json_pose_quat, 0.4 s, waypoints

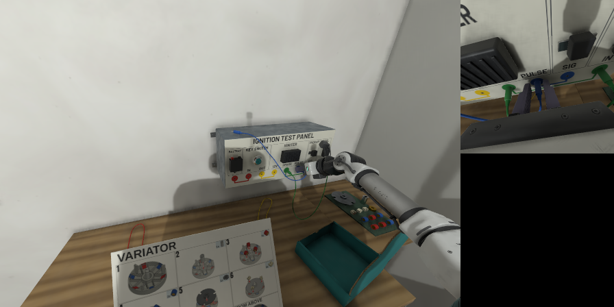R 847 -369 284, 82 17 -54, 21 -98 1, 25. Base. Camera 262 -6 633, 91 -6 -41, -7 -100 0
{"arm": {"position": [0.847, -0.369, 0.284], "rotation": [0.047, -0.872, -0.096, -0.477], "gripper": 0.025}, "base": [0.000, 0.000, 0.000]}

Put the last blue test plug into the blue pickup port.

{"arm": {"position": [0.807, -0.356, 0.314]}, "base": [0.000, 0.000, 0.001]}
